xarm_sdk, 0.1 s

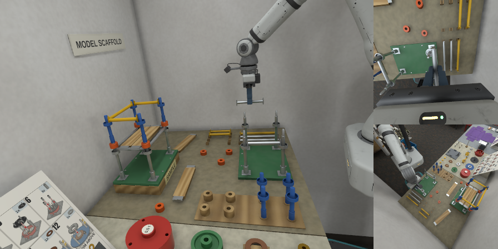R 521 -76 1034, 0 0 -100, 27 -96 0, 11. Base. Camera 263 864 1317, 50 -79 -35, -86 -49 -14
arm.set_servo_cartesian([521.2, -75.6, 1033.7, 179.8, -0.2, 15.5])
arm.set_gripper_position(83)
base.move(0.0, 0.0, 0.0)

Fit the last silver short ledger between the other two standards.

arm.set_servo_cartesian([486.1, -67.3, 1028.5, 180.0, 0.2, 15.5])
arm.set_gripper_position(0)
base.move(-0.2, 0.0, 0.0)
